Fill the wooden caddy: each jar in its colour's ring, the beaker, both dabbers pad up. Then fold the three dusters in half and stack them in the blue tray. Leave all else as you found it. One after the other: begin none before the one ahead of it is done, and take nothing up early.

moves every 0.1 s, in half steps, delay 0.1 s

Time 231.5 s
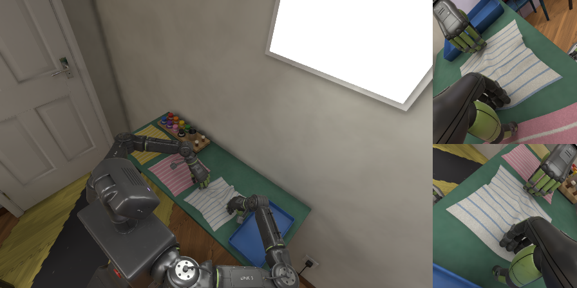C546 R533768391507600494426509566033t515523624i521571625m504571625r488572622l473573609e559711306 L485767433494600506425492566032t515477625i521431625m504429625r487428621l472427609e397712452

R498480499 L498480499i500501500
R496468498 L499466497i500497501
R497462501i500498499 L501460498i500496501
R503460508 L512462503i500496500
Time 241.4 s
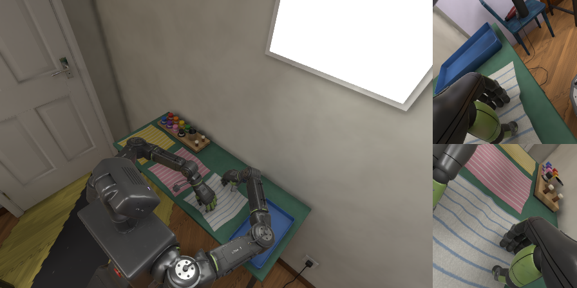C546 R525766431500600500425500567033t515523624i521570625m504570625r488572622l473573609e547715342 L495766400501600499425501566033t515477625i521429625m504429625r487428621l472427609e410717450

hold
R499500497 L499500497
R499504497 L499504497
R499506497 L501506498
R498506499 L501506498
R498506499 L498506499
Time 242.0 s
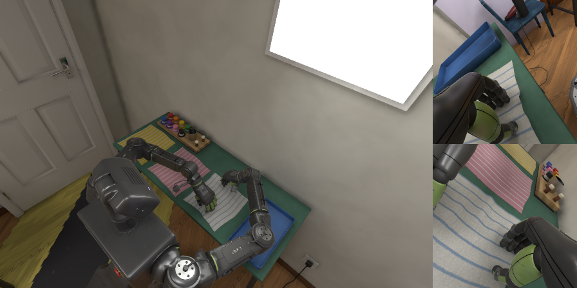C546 R525768431500600500425500567033t515523624i521570625m504570625r488572622l473573609e547716342 L495768400501600499425501566033t515477625i521429625m504429625r487428621l472427609e410718450

R499506497 L498508499
R501508498m501501500
hold
R501508498
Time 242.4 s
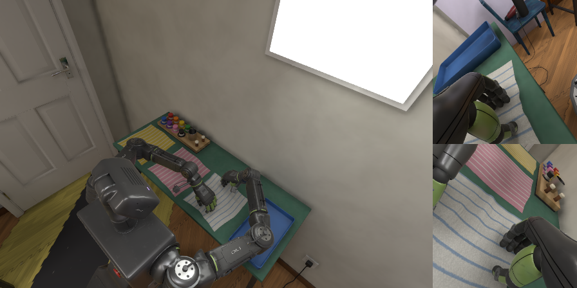C546 R525768431500600500425500567033t515522624i521570625m504570625r488572622l473573609e547716342 L495768400501600500425501566033t515477624i521429625m504429625r487428621l472427609e410718450

Rm500501500
Rt500500501
R499508497
Rr500496500l500496500 Lt501500500
Rt500506499i500498500m500498500r500494500l500494500 Li501500501
Rt500510498i500495500m500497500
R499510497500500500500t500507499i500497500r500497500 L498506499
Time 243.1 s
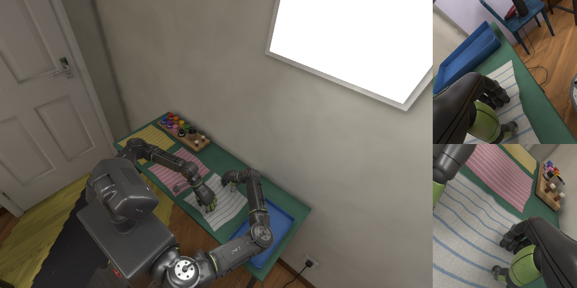C546 R525768431500600500425500567032t515523624i521569625m504570625r488567622l472569609e547716342 L495768400501600500425501566033t515478624i521430625m504429625r487428621l472427609e410718450

R498508499499500497500t500505499r500498500l500498500 L498506499501500503500i500499500
R496508498497500497500t500504500r500498500l500498500
Rt500503500i500501500 Li500498500
R499506497
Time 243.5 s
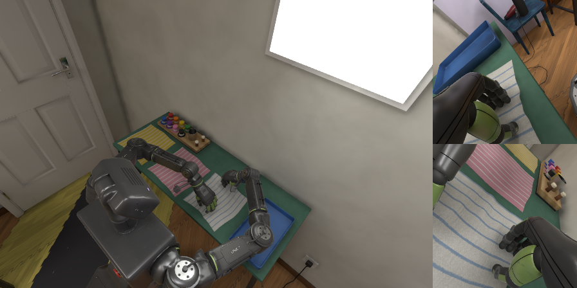C546 R525768431502600499425502567028t515525624i521566625m504569625r488564621l472566609e546715343 L495768400500600500425500566033t515478624i521430625m504429625r487428621l472427609e410718450

Rr500499500l500499500 L498508499
Rt500502500
Rt500501500r500499500 Lt500499500
Li499498501
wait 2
R500508496t500506499i500499500m500498500 Lt500494500i500505500m500505500r500505500l500505500
Rt501511497i500496499m500496499 L497506501
Rt501518495i500493498m500495499l500499500 Li500506500m500505500r500505500l500505500
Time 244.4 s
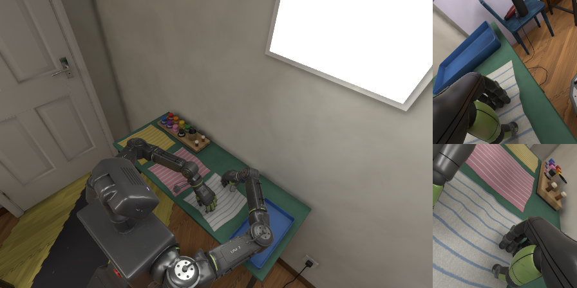C546 R525768431502600499425502567021t516531623i521565624m504568624r488563621l472565609e546715343 L495768400501600500425501566027t515475625i521431626m504433625r487433621l472431609e410718450

Rm500494499r500499500 Lt500493499i500502499m500505500r500505500l500505500
R502508494i500495499 Lt500494500m500505500r500505500l500505500
Ri500497500r500498500l500499500 L496508500m500505500r500505500l500505500
Rt500502500m500495500l500498500 Lt500496500i500501500m500505500r500505500l500505500
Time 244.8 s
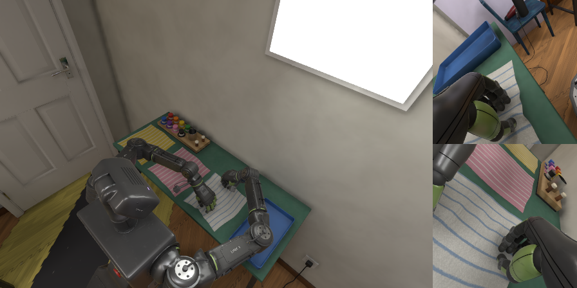C546 R525768431502600500425501566005t516542620i521559623m504566624r488562621l472564609e546716343 L495768400501600500425501566020t515470625i521431625m504439625r487438622l472436609e410718450

R501498498500500500500t499491504i500503502m500502501r500496500l500495500 L501498498500500500500t500500499m500505500r500505500l500505500
Rt499492505i500502502r500495500l500495500 Lm500505500r500505500l500505500
Rt499494504i500500502r500495500l500495500 Lt500501500m500505500r500505500l500505500
Rt500501502i500498501r500495500l501494500 Li500499500m500505500r500505500l501505500
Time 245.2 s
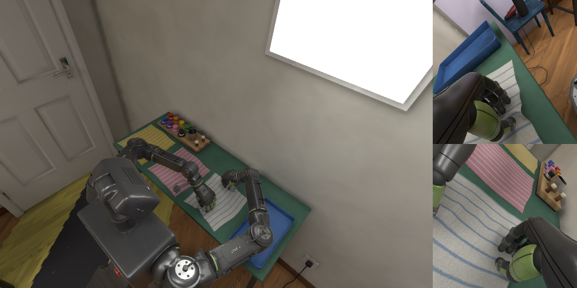C546 R525768431501600500425501566013t515536624i521560625m504567625r488557622l472559609e546716343 L495768400500600500425501566016t515470624i521432625m504445625r487444622l472443609e410718450

Rt500503500i500496500r500495500l501494500 Lm500505500r500505500l501506500
Rt500505500i500494500r500495500l500494500 Lt500501500m500505500r500505500l500505500
Rt500506500i500494500r500495500l500495500 Lm500506500r500505500l500505500
Rt500503500m500498501r500497500l500497500 Lt501495499i500502500m500501499r500497500l500497500
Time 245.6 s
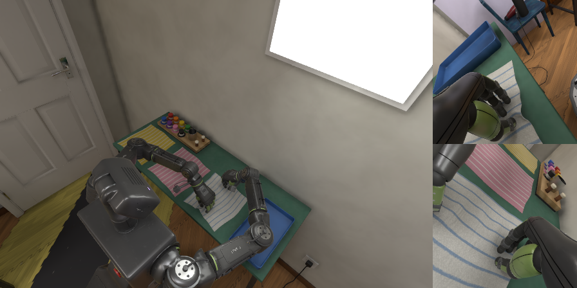C546 R525768431501600500425501566007t515540625i521557626m504568625r488551622l472551609e546715343 L495768400501600500425501566015t515471624i521431625m504450626r487450622l472449609e410718450

R499496497t500490500i500508499m500495501r500514501l500515500 L498494499i500503500m500498499r500494500l500495500
R500488496i500511499m500496500r500516501l499517501 L498484499t500498500i500503500m500491500r500492500l500490500
R502476496i500509499r500512500l500513500 L499474497t500503500i500502500m500488500r500492500l500490500
R501468498i500502500r500503499l501503499 L499470497i500502500m500488500r500491500
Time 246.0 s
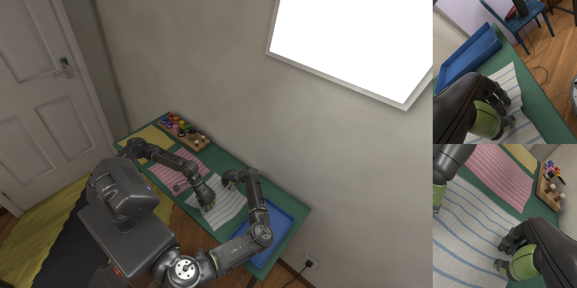C546 R525766431501600500425501567018t515531625i521565625m504564625r488564623l471566610e547714343 L495765400501600500425501566014t515468624i521434625m504443625r487442622l472440609e410716450

R498472499l501500499 L499476497r500492500l500493500
Lr500496500
Rt500488500i500511500m500512500r500511500l500512500 Lt500512500i500488500m500487500r500487500l499486500
Rt500477500i500523500m500522500r500518501l500523500 L500498500t500522501i500478500m500478500r500480500l499480500
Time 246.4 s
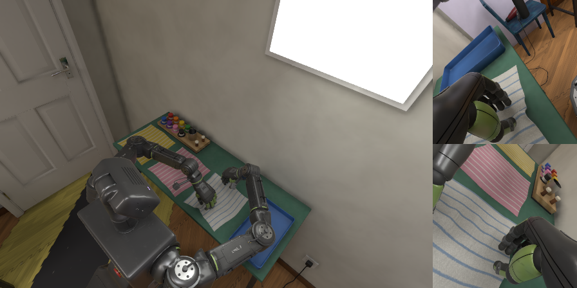C546 R525762431502600500425501566023t515528625i521566626m504566625r488566622l472568609e547713343 L495762400501600500425501566025t515473624i521433626m504433625r487433622l472431610e410715451

Rl499520500 Ll500483500
Rm500512500r500513500l501511499 Lt500512500r500488500l502491500
Rr500508499l501503499 L499498497
Ll501497499
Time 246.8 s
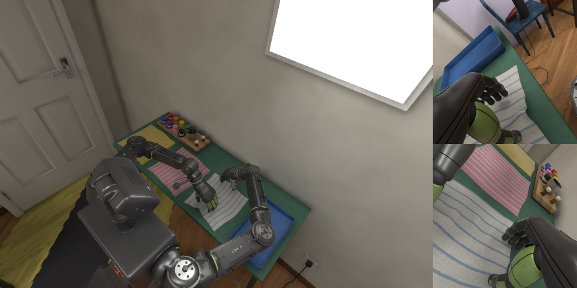C546 R525762431502600500425501566064t515508625i521586625m504586626r488585622l473588609e547713343 L495762400500600500425501566063t515492625i521414625m504414625r487414622l473413610e410715451

Rl500501500
hold
hold
R499502497 L501504498
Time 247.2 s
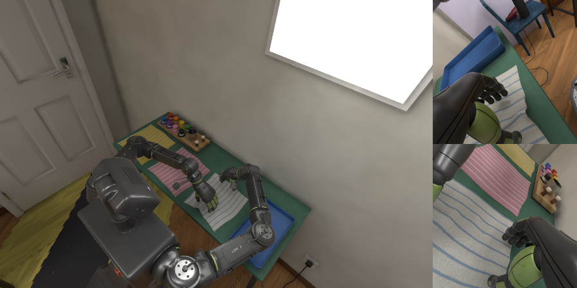C546 R525762431502600500425501566065t515507625i521587625m504586626r487587622l472589609e547713343 L495762400500600500425501566064t515493624i521414625m504414625r487413622l473411609e410715451

R502508496 L502510496
R502512496 L502514494
R502512496 L502514496
R502508496 L502512496
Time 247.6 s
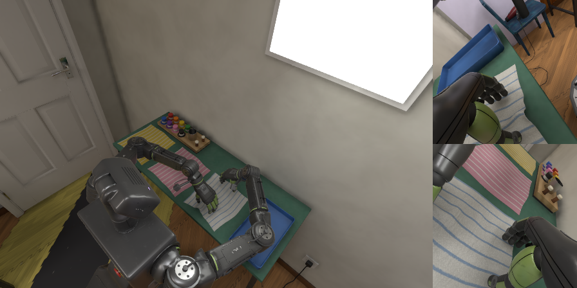C546 R525765431501600500425501567065t515507625i521587625m504586626r487587622l472589609e547714342 L496765400500600500425500566064t515493624i521414625m504414625r487413622l473411609e411717450

R502506496 L501508498
R499502497 L501504498
hold
hold
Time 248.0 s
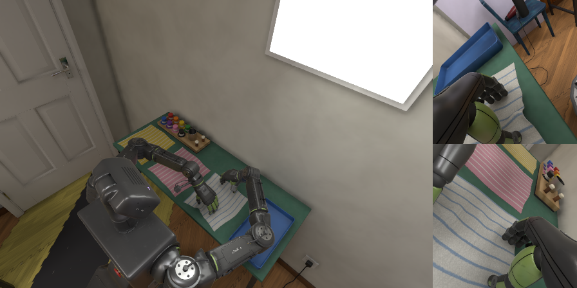C546 R525766431502600500425501567065t515507625i521587625m504586626r487587622l472589609e547715342 L496766399500600500425501566064t515493624i521414625m504414625r487413622l473411609e411718450

hold
R499500497t500499500m500501500 L498500499t500501500i500499500m500499500
R499504497 L498504499
R499506497 L499506497
R498508499 L499506497
R500508500 L499508497502500501500
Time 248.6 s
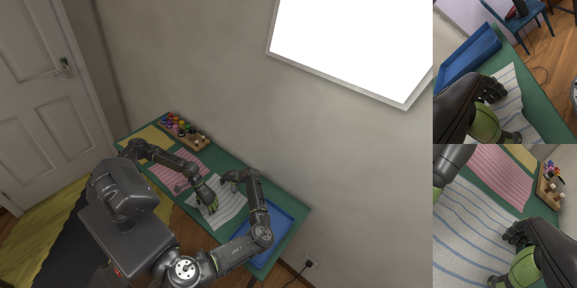C546 R525767431501600500425501566066t515507625i521587625m504587626r488587622l472589609e547716342 L496767399500600500425501566065t515493624i521413625m504413625r487413622l473411609e411718450

R501506498 L500508500
R501508498 L500510500
R501508498 L498510499499500502500
hold
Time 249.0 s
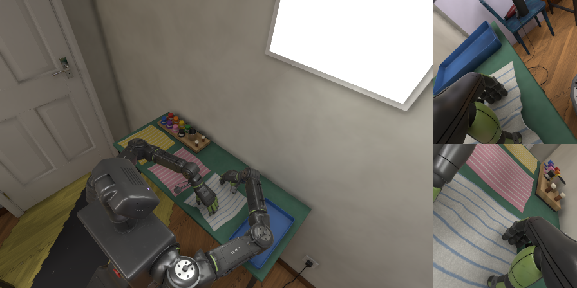C546 R525768431501600500425501566066t515506625i521586625m504586625r488587622l472589609e546716342 L496768399501600500425500566065t515494624i521413625m504414625r487413622l473411609e412718449

R501510498 L497508501
Lt500499500
R502510496i501501500m500502501 Lm500499501
Rt499501500
Ri501502500 Lm500499501
Rm500503501 L498508499
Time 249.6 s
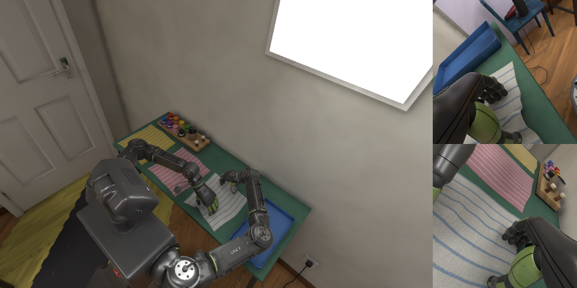C546 R525768431501600500425501567066t515506625i521587625m504586625r488587622l472589609e546716342 L496768399500600500425501566065t515494624i521413625m504413625r487413622l473411609e411718449

Rt500505500i500495500m500496500r500495500l500495500 Lt500494500i500505500m500505500r500505500l500507500
Rm500495500
Rr500495500l500496500 Lr500505500
R502508496i500495500r500495500l500496500 Lt500499500i500505500m500505500r500505500l500506500
Rm500495500r500495500l500495500 Lr500505500l500506500
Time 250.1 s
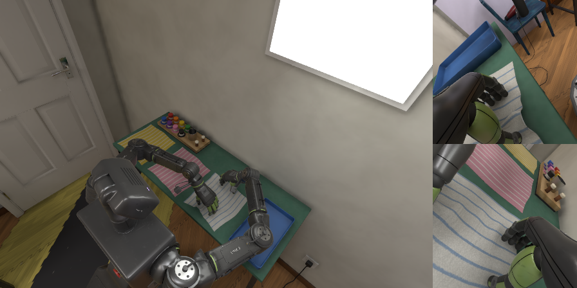C546 R525768431501600501425501566063t515507624i521583625m504585625r488581622l473583609e546716342 L496768399500600500425501566064t515494624i521416625m504414625r487419622l473419609e412719449

Rt499500500i500495500m499500500r500495500 Li500505500m500500501r500505500l500506500
Ri500495500r500495500l500496500 Li500505500r500506500l500506500
R502510496r500495500l500496500 Lr500506500l500506500
Ri500495500r500495500l500496500 Li500505500r500506500l500505500
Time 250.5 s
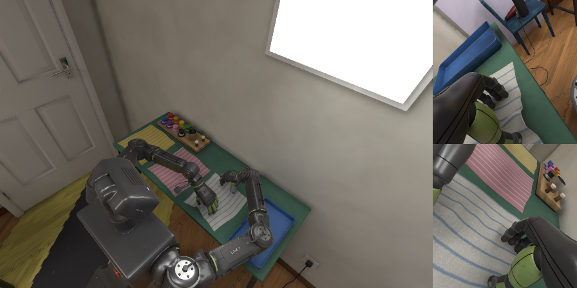C546 R525768431501600500425500566062t515506624i521582626m504585625r488575622l472577609e546716343 L496768399501600499425501566063t515494624i521418625m504414625r487426622l473427609e411719449

Rr500495500l500496500 Li500505500r500506500l500505500
Rt500501500i500495500r500495500l500495500 Li500505500r500506500l500505500
Rr500495500l500495500 Lr500506500l500505500
Rr500495500l500495500 L497508501i500505500r500506500l500505500
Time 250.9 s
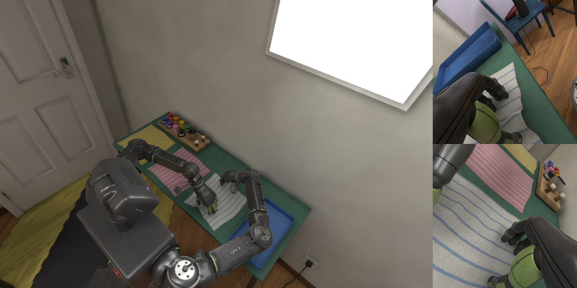C546 R525768431501600500425500566062t515506624i521581626m504585625r488568622l472571609e546716343 L496768399501600499425501566062t515494624i521419626m504414625r487434622l472434609e411719449

Rt500508500i500496500m500498500r500509500l500508500 Lr500506500l500504500
Rt501524498i499488499m501494500 Lt500497500i500501500r500499500l500498501
Rt503539493i499480497m501490499 Lt501482499i500508499m500504499r500485500l500484500
Rt503542489i499476495m500488498r500501500l500500499 Lt502467495i499516497m500509498
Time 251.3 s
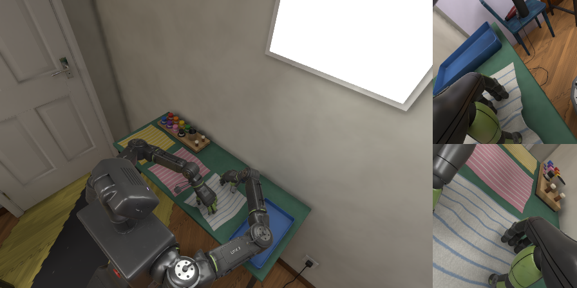C546 R525768431501600500425501567041t515521624i521574625m504580625r488577622l472579609e546716343 L496768399501600499425501566060t515492624i521420626m504415625r487433622l472431610e411719449

R502508496t503535487i500478494m500485497r500492500l500492500 Lt503456489i499523495m500513497r500491499l500491499
R504506495498500499500t502517492i500483495m500485498r500489500l500489500 Lt503460488i499522495m500513498r500502499l500502500
R505506493t501509497i500487497m500486499r500489500l500490500 L499506497t502476491i500518496m500513499r500509500l500509500
R502506494498500499500t501510496i500486496m500490499r500492500l500493500 Li500515496m500511499r500511500l500511500
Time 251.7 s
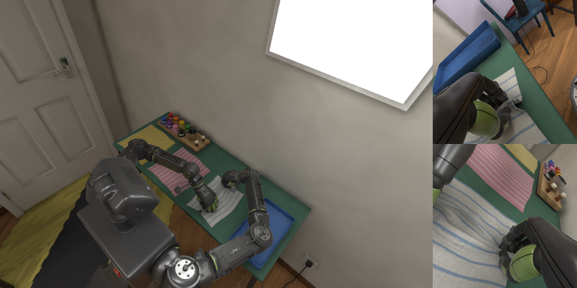C546 R525769431501600500425500566000t518547617i521560623m504563622r488565622l472567609e546717343 L496768399500600500425501566002t517452616i520438623m504433623r487430622l472428609e412719449

R502508494t501512495i499484495m500492499r500494500l500494500 L496506498t501490496i500516496m500510499r500509500l501509500
Rt501514494i499482494m500494499r500494500l500494500 L496508498t501488495i500518495m500507499r500507500l501507500
Rm500494499 Lt501486494i499519494m500506499r500506500l500505500
Rt502516492i500481493m500494498r500496500l501496500 Lt501485493i499519493m500505499r500505500l500505500
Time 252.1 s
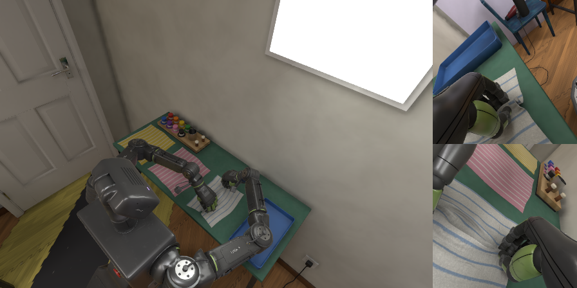C546 R525768431501600500425500566000t517547618i520560624m504560623r488559622l472561609e546717343 L496768399501600499425501566000t518453618i521440624m504440622r487439622l473437609e412719449

Rt502517492i500480493m501493498r500497500l501497500 Lt501483492i499520493m500505500r500504500l500504500
Ri499479492m501493498r500497500l500497500 Li500521492m500505499r500503500l500503500
Rt501518491m501493498r500497500l500497500 Lt502482491i500522492m500506499r500503500l500503500
Rt500519490i497478492m500493498 Lt502480490i500523491m500506498r500503500l500503500
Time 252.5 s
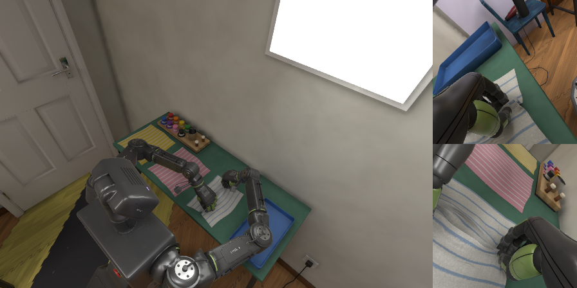C546 R525768431501600500425500566000t518548618i522559625m504557623r488555622l472557609e546716343 L496768399501600499425501566000t517453618i520440625m504442623r487443622l472441609e411719449

Rr500498500l500498500 Lm500506498
Rt501520489i498477491m500493497r500498500l500498500 Lt502479489i499524490m501506497r500502500l500502500
Rt501521488i497476490m501492497r500498500l500498500 L494514498m501507498r500502500l500502500
Rt501522488r500498500l500498500
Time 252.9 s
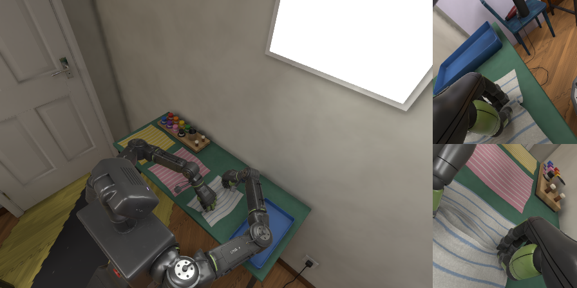C546 R525768431501600500425500566000t519547619i523558626m504556624r488553622l472555609e546716343 L496768399501600499425501566000t517453619i519440626m505444623r487446622l472444609e411719449

Rm501492497 Lt502478489
Rt501523488i496476490r500498500l500498500 Lt503478488i501525490m500506497r500501500l500501500
Rm500491496 Li501526490
Lt503477488r500501500l500501500
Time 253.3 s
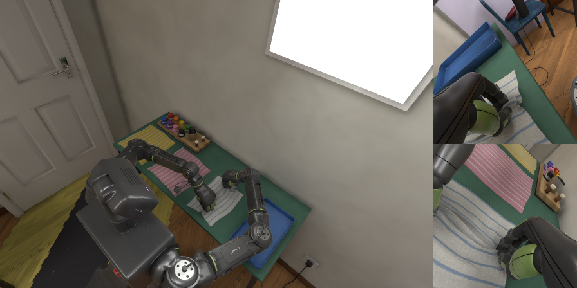C546 R525768431501600500425500566000t519547620i523558626m504555624r488551622l472553609e546716343 L496768400501600499425501566000t518453619i520440626m504445623r487447622l472446609e411719449

Rt501524487i497475489m500491496r500499500l500499500 Lm500506497r500501500
R507516494t501524486i497474489 Lt502476487i499526489r500502500l500501500
Rm501490496r500499500l500499500 Lt502475486i499527488m500506497l500502500
Rt502524486i498473488
Rt502525486r500499500l501499500
hold
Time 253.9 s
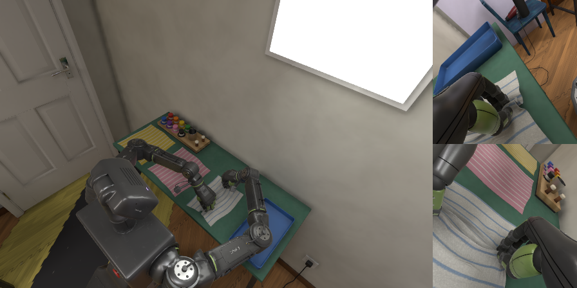C546 R524768431501600500425500566000t518547620i521558627m504555625r487549622l472551609e546716343 L496768399501600499425501566000t518453620i520440627m504446623r487449622l472448609e411719449

hold
Rm501490495l500499500
Rt501523487i498474489r500499500 L498514499t502477488i500526489m501505498
R507510494t501519490i498476490m500492496 L498510499t501481491i500524491m501504499
R507504494t500516492i498478491 L499502497t501484493i500522492m501503499
R507498494t500515493i498479492m500493497 L501496498t501485494r500501500
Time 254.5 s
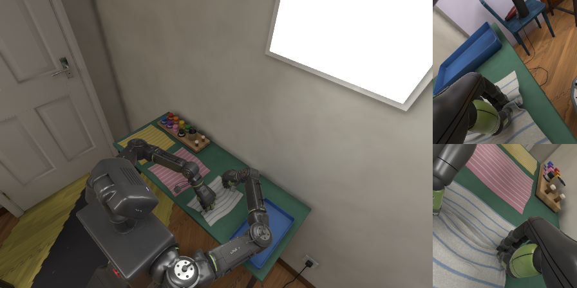C546 R525767431501600500425501566000t519547621i522558627m503554624r487548622l472550609e546716343 L496767399500600499425501566000t517454621i519440627m504447623r487449622l472448609e411718449

R507490494t499514494i497480493 L500488500t501486494i501521492r500502500l501501500
R502482494t499513495 L499480497t500487495i500521493m500503499
R500474496m501496499r500499500l500499500 L498474495t500488495
R499470497 L497470497i500520493
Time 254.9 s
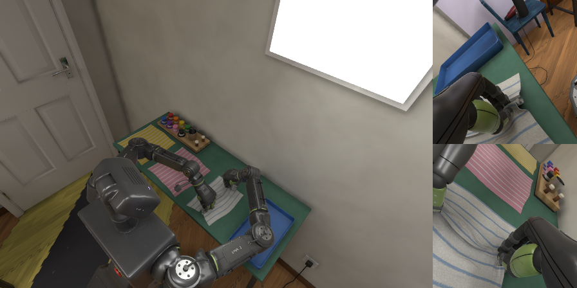C546 R526764431501600499425501566000t516547622i519558627m504552624r487548622l472550609e547715342 L496764399500600500425500566000t519455622i521440628m504447624r487451622l473449609e412717450

R498466499t501513494 L498466499i498520493l500501500
R498462499 L500464500
R499462497t501512495 L499462497
R499462497 L499462497r500501500
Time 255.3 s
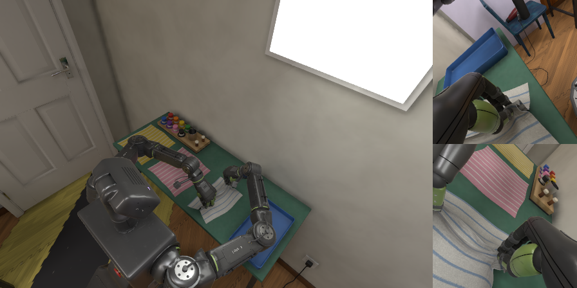C546 R526756431501600499425501566000t517546622i519558627m504552625r487547622l472549609e548711342 L496756399500600500425500566000t518455622i520441628m504447624r487451622l473450609e412713451

R498462499 L499462497t500487495
R498462499i501481493 L499462497
R498462499 L500462500
R499462497e504476502 L499464497i500520493
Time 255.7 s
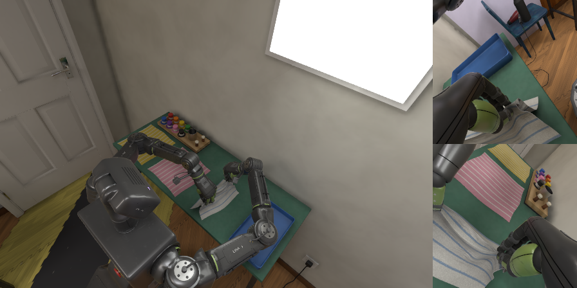C546 R525748431501600499425501566000t518546622i522557627m504552625r487547622l472549609e549708343 L496748400500600500425500566000t518455622i520440628m504447624r487452622l473450609e413710452

R499466497 L499468497
R499470497 L499470497m500503499
R499476497 L498474499l500501500
R498478499 L499480497
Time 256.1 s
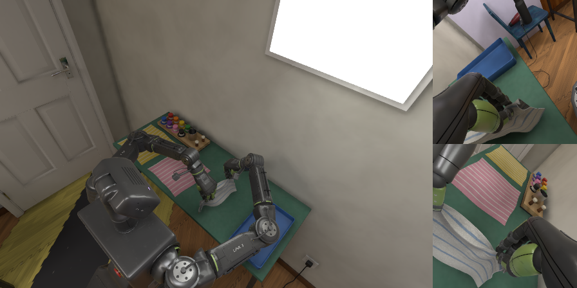C546 R525743431501600499425502566000t518546622i523557627m504552625r487547622l472549609e549704343 L496742399500600500425500566000t518455622i521440628m504447624r487452622l473450609e414706452

R498482499 L501484498
L501490498
hold
hold
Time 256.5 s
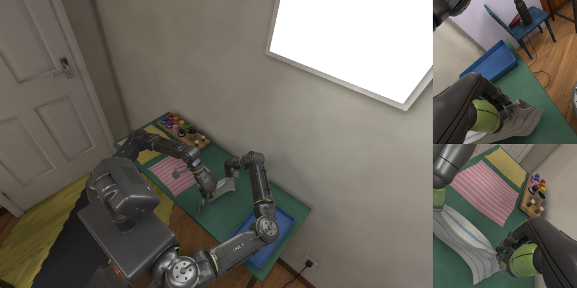C546 R525741431501600499425501566000t518546622i523557627m504552625r487547622l472549609e549703343 L496741399500600500425500566000t518455622i521440628m504447624r487452622l473451609e414706452

hold
hold
hold
hold
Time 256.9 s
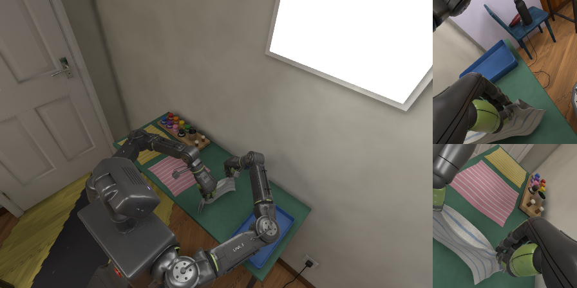C546 R525741431501600499425502566000t518546622i523557627m504552625r487547622l472549609e549703343 L496741399500600500425500566000t518455622i521440628m504447624r487452622l473451609e414706452

L498498499
hold
hold
hold
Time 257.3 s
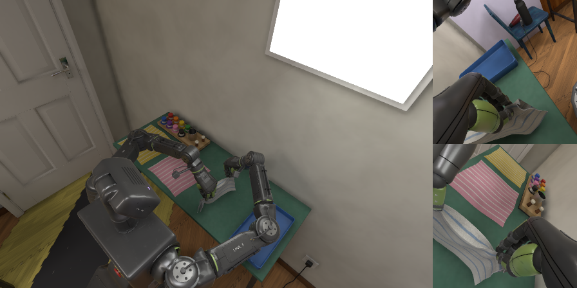C546 R525741431501600499425502566000t518546622i523557627m504552625r487547622l472549609e549703343 L496740400500600500425500566000t518455622i521440628m504447624r487452622l473451609e414706452

hold
hold
hold
hold
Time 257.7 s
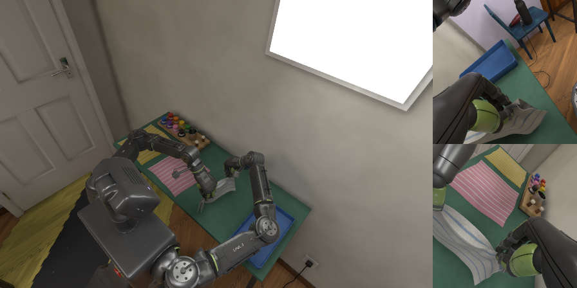C546 R525741431501600499425502566000t518546622i523557627m504552625r487547622l472549609e549703343 L496740400500600500425500566000t518455622i521440628m504447624r487452622l473451609e414706452

hold
hold
hold
hold
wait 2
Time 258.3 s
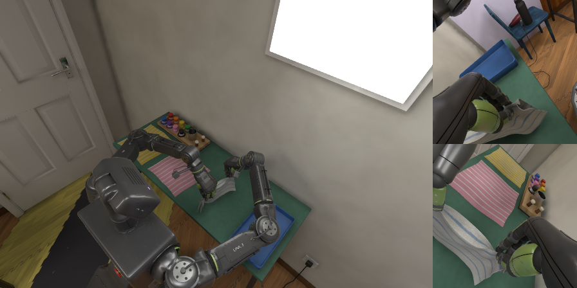C546 R525741431501600499425502566000t518546622i523557627m504552625r487547622l472549609e549703343 L496741400500600500425500566000t518455622i521440628m504447624r487452622l473451609e414706452

hold
hold
hold
hold
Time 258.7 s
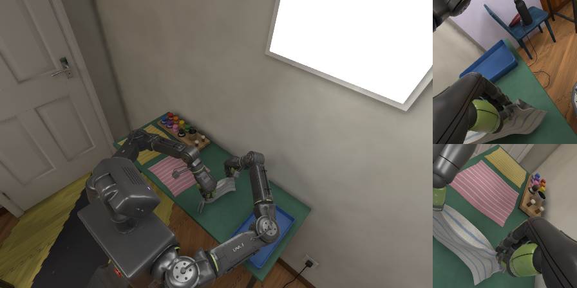C546 R525741431501600499425502566000t518546622i523557627m504552625r487547622l472549609e549703343 L496741400500600500425500566000t518455622i521440628m504447624r487452622l473451609e414706452

hold
hold
hold
hold
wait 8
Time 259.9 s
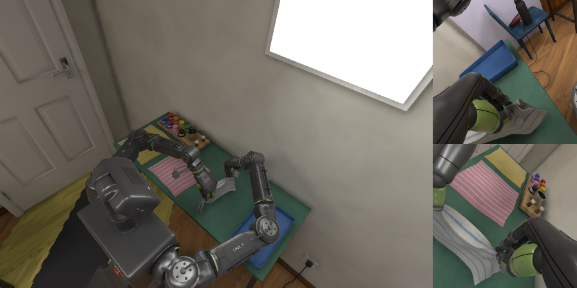C546 R525741431501600499425502566000t518546622i523557627m504552625r487547622l472549609e549703343 L496741400500600500425500566000t518455622i521440628m504447624r487452622l473451609e414706452

hold
hold
hold
hold
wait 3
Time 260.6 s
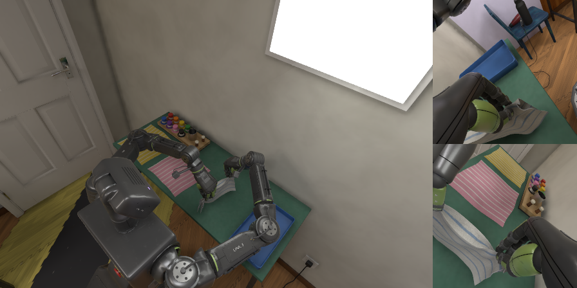C546 R525741431501600499425502566000t518546622i523557627m504552625r487547622l472549609e549703343 L496741400500600500425500566000t518455622i521440628m504447624r487452622l473451609e414706452

hold
hold
hold
hold
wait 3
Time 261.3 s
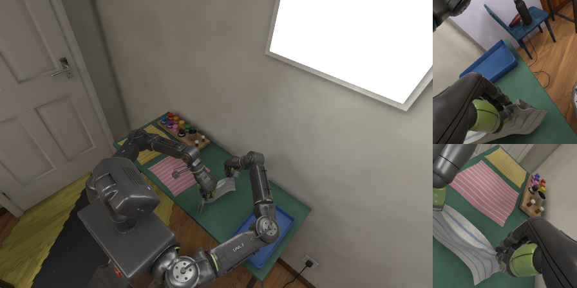C546 R525741431501600499425502566000t518546622i523557627m504552625r487547622l472549609e549703343 L496741400500600500425500566000t518455622i521440628m504447624r487452622l473451609e414706452

hold
hold
hold
hold
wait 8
